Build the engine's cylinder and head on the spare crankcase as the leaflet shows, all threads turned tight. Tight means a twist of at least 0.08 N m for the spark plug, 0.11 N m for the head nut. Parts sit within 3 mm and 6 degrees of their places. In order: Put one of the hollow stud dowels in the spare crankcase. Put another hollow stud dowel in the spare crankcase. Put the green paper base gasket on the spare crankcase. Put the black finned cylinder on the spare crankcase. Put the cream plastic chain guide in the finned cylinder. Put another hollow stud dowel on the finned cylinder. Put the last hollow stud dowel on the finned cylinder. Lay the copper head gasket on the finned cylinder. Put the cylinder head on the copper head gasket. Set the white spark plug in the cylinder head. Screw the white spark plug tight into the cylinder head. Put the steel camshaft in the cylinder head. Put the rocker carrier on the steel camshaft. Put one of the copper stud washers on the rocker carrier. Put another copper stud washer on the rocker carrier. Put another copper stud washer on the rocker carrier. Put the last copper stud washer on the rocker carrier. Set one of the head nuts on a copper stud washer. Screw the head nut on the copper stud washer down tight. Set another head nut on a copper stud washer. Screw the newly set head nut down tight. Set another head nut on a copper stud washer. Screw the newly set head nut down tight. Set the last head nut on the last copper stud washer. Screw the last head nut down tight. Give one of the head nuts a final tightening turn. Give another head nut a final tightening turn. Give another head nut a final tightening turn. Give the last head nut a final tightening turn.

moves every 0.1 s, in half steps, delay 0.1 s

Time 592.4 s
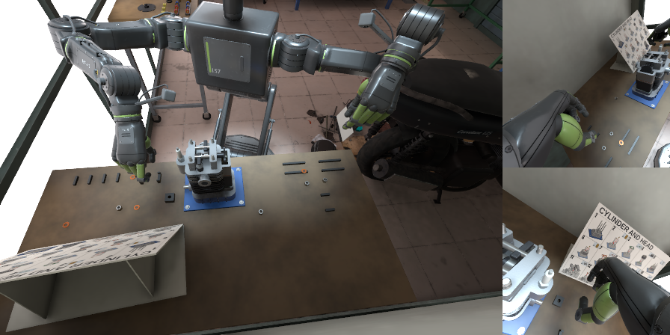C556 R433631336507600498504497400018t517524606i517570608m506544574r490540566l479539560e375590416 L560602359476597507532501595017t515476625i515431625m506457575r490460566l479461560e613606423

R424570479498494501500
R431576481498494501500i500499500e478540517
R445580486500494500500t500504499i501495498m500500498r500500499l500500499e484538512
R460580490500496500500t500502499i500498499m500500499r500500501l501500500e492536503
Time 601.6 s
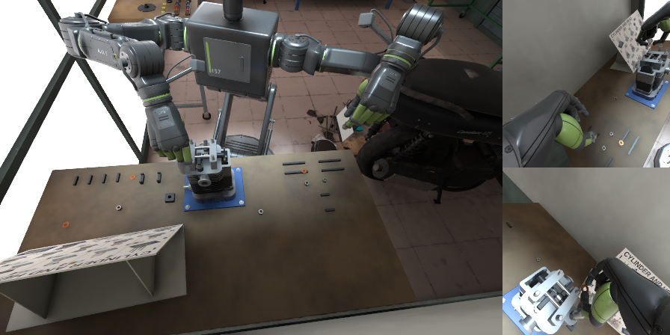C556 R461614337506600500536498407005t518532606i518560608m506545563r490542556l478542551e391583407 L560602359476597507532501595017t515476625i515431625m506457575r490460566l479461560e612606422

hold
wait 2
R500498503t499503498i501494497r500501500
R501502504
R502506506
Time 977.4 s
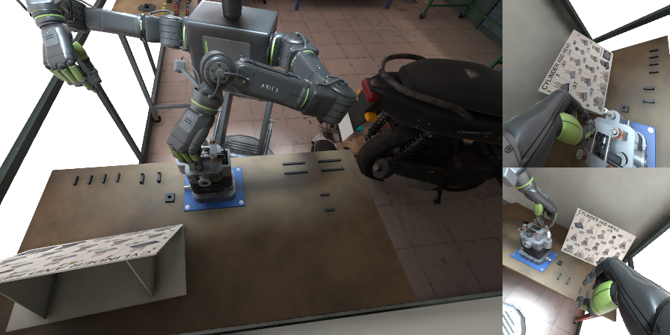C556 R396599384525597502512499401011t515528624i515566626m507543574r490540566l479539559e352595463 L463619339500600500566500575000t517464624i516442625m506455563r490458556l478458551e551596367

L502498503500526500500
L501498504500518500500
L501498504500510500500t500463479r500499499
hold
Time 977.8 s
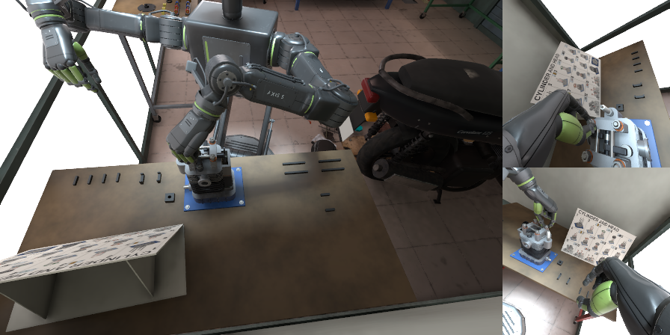C556 R396600384525597502512499401011t515528624i515566626m507543574r490540566l479539559e352595463 L463619339500600499579501561000t520464624i516442625m506455563r490458556l478458551e552598367

Lt498463480
hold
hold
L501498504500504500500
L500498503500510500500
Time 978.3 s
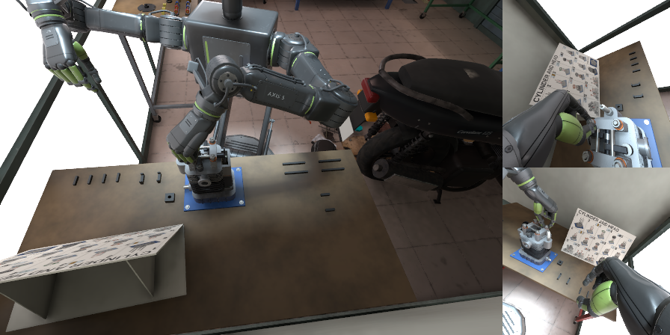C556 R396599384525597502512499401011t515528624i515566626m507543574r490540566l479539559e352595464 L463619339500600499580501560000t520463624i516442625m506455563r490457556l478458551e552598367

L501498502502514499500
L502498503500516500500t497464480i509540475
L501498504500514500500
L501498504501512502500
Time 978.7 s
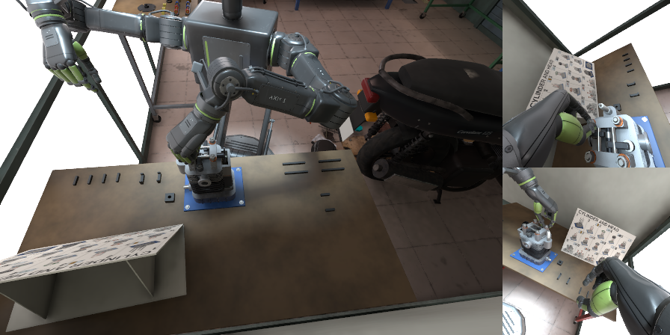C556 R396600384525597502512499401011t515528624i515566626m507543574r490540566l479539559e352595464 L463619339500600499586501552000t521463624i516442625m506455563r490457556l478458551e552599367

Lt495464480
hold
hold
L501498502t496481492i504522490
L503496500t501500500i500501500
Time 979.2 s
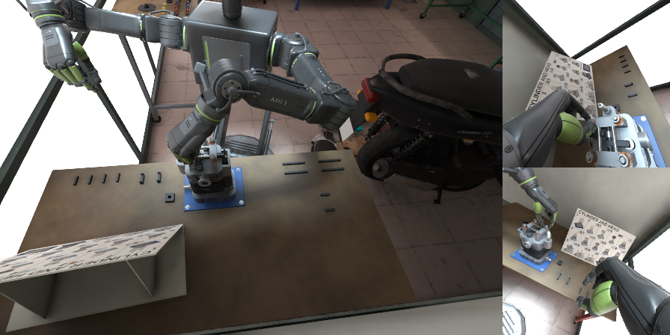C556 R396600384525597502512499401011t515528624i515566626m507543574r490540566l479539559e352595464 L463619339499600499587501548000t521464624i516442625m506455563r490457556l478458551e552600367

Lt500502500i499498500
Lt499503500i499496500
Lt497506500i499494500m500500502r500501502l500501501
Lt494507500i499494499m500500504r501503503l501503503
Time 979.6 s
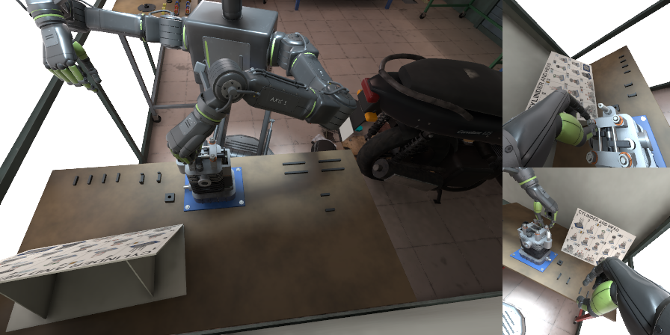C556 R396600384525597502512499401011t515528624i515566626m507543574r490540566l479539559e352595464 L463619339499600500588501548006t521467624i516438626m506455563r490457556l478458551e552600367

Lt495504500i499497499m500501504r500502506l501502505
Lm500501507r500501504
Li500501500m500500504r500500503l500500502
Lt499500500m500499504r500500502l500500502
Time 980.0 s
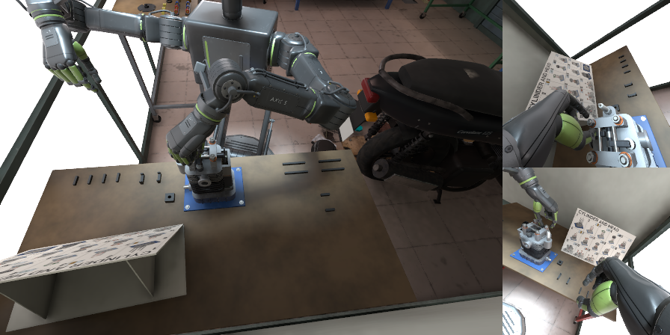C556 R396600384525597502512499401011t515528624i515566626m507543574r490540566l479539559e352595463 L463618338499600500588501548012t516472624i515434625m506456569r490460561l479461556e552600367

Lm500500502r500500502
Lm500500502r500500502
Lm500500502r500500502l501500502
Lr500500502
L504496502m500500502r500500502
L505482506l500500501
L510464513
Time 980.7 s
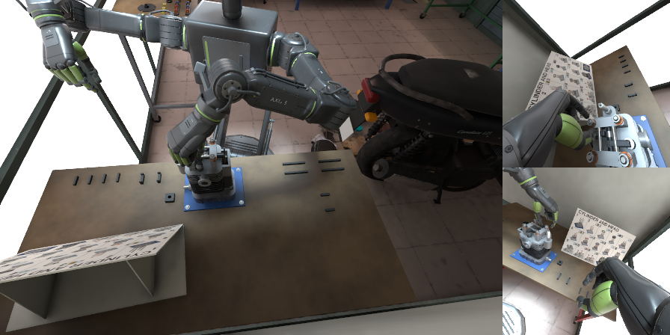C556 R396600384525597502512499401011t515528624i515566626m507543574r490540566l479539559e352595463 L463618338499600500588501548012t515472624i515435625m507456573r490460565l479461559e552600367

L523454530500494500500e516472508
L538454551499490498500e532470513
L548462564499488498500e543472518
L548478564500488500500
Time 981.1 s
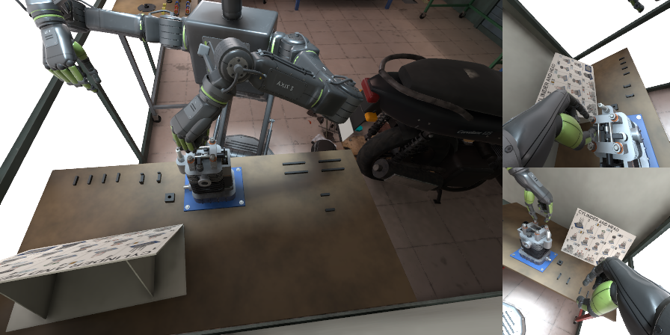C556 R396600384525597502512499401011t515528624i515566626m507543574r490540566l479539559e352595463 L467610344500600499586500551012t515472624i515435625m507456574r490460566l479461559e556595369

L535506546502488499500
L519530526502492499500
L507534510502496499500
L504524502
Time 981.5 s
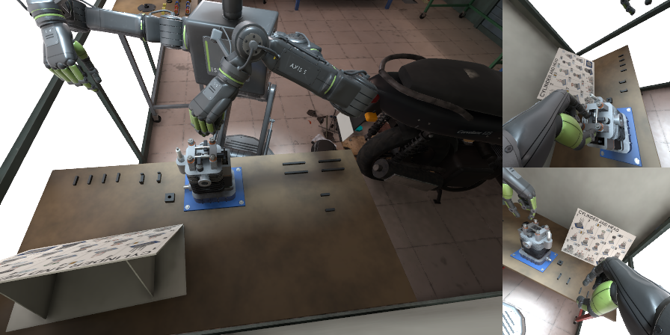C556 R396599384525597502512499401011t515528624i515566626m507543574r490540566l479539559e352595463 L475611354501600499581500558012t515472624i515435625m507456574r490460566l479461559e564594371

L503512500
hold
hold
hold
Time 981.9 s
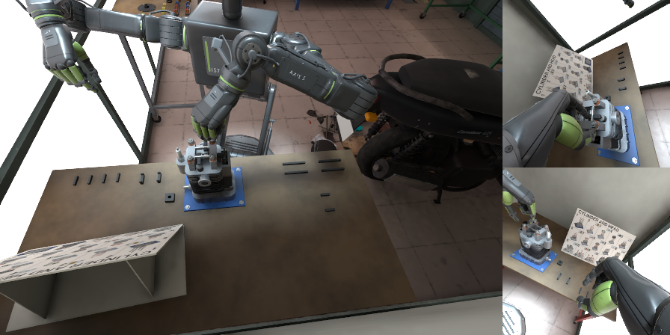C556 R396600384525597502512499401011t515528624i515566626m507543574r490540566l479539559e352595463 L475614355501600500581499559012t515472624i515435625m507456574r490460566l479461559e564596371

hold
L501500502501506502500
L501502502500514503500
L503506500498524501500
L503510500500530500500
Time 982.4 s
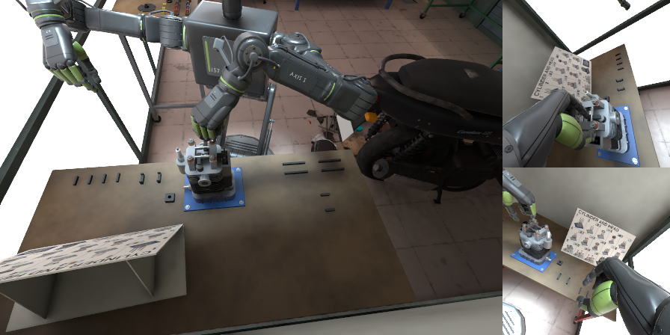C556 R396600384525597502512499401011t515528624i515566626m507543574r490540566l479539559e352595463 L475615354500600500584500555012t515472624i515435625m507456574r490460566l479461559e565597371

L501510502500532500500
L501510502500530503500
L502508503500526503500
L504506502500522500500
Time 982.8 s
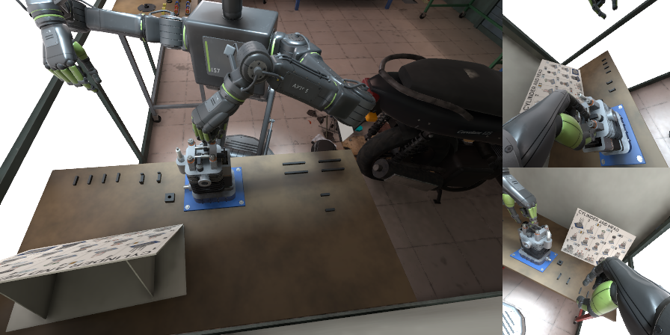C556 R396600384525597502512499401011t515528624i515566626m507543574r490540566l479539559e352595463 L475617354499600499594501534012t515472624i515435625m507456574r490460566l479461559e565601371

L503504500500516500500
L501502502500510500500
L501500502
hold
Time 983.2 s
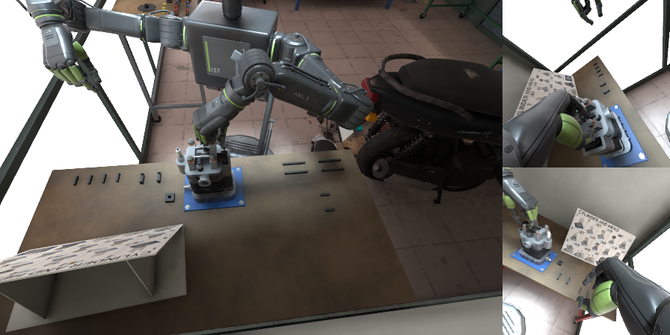C556 R396600384525597502512499401011t515528624i515566626m507543574r490540566l479539559e352595463 L475619354499600500597501522012t515472624i515435625m507456574r490460566l479461559e565603371

hold
Lt500496500i501504500
hold
Li500504500
Lt500497500i500504500
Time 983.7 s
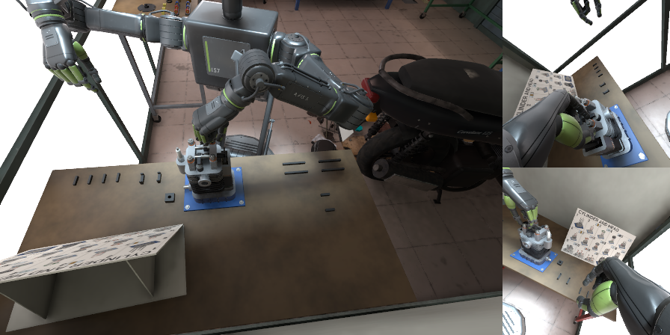C556 R396600384525597502512499401011t515528624i515566626m507543574r490540566l479539559e352595463 L475619354499600500598501522008t515470624i516437625m507456574r490460566l479461559e565603371

Lt500497500
Li500504500
Li500499500
Lt501487496i503514495m500500499r500500499l500500499
Lt503472488i506528486m500500497r500500497l501500497
